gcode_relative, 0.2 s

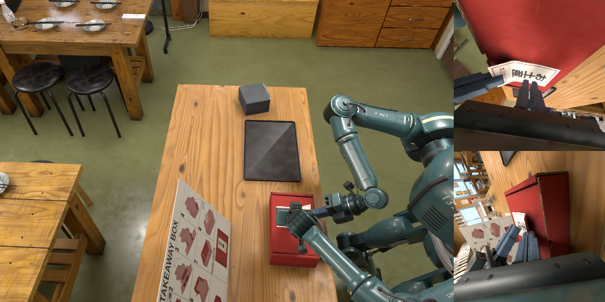R 447 -9 948, 81 -5 -58, -58 2 -82, 0. L 509 -16 951, -4 -62 -79, 100 -6 0, 6. Base. Camera 703 553 1940, 1 -64 -77, -100 -1 0

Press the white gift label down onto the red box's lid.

T1 G91 G1 X0.0 Y0.0 Z0.0 A0.0 B0.0 C0.0 S3.9
T2 G91 G1 X-8.5 Y0.1 Z-12.7 A0.0 B0.0 C0.0 S7.8
